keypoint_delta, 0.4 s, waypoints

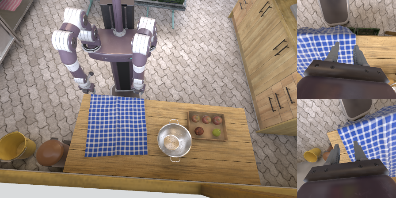R -341 1064 549, 1 99 11, 99 0 -14, 44. L 14 1059 561, 2 99 12, 98 1 -21, 44. Camera 1208, 8 90 43, 100 -9 0

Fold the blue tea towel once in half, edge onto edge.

R509393411495501435496499444 L515394411493500448491501434
